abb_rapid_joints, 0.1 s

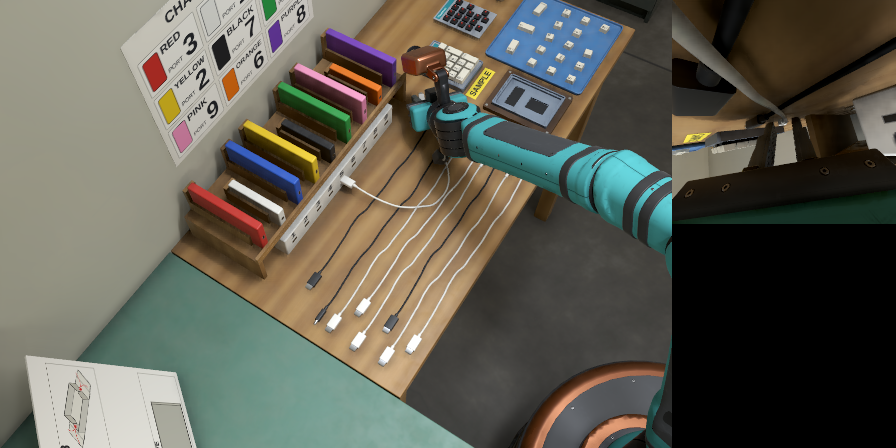R joints 25 11 113 96 -15 -86, 779 -399 16, 60 -56 -57, 68 73 0, 23. Camera 380 472 1199, 30 -39 -87, -86 -51 -6
MoveAbsJ [25.2,11.3,112.6,96.3,-14.7,-86.1], vmax, fine, tool0;
g_MoveTo 22.8;

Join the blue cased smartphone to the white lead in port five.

MoveAbsJ [25.2,11.3,112.5,96.9,-14.7,-86.6], vmax, fine, tool0;
g_MoveTo 0.0;
